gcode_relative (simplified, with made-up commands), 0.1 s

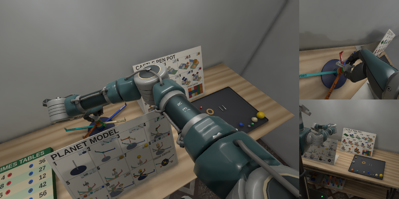R 576 52 120, -1 -2 -100, 69 -73 1, 23, tips 15 28 124, 24 65 126, 6 67 126, -10 43 56, -22 42 51. Base. Head -24 50. Camera 125 -33 701, 59 -26 -77, -41 -91 0

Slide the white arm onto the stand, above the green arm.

G91 G1 X0.0 Y0.0 Z0.0 A0.0 B0.0 C0.0 S24.5
M100 (index) 0.0 1.4 0.2
M100 (middle) 0.0 1.4 0.1
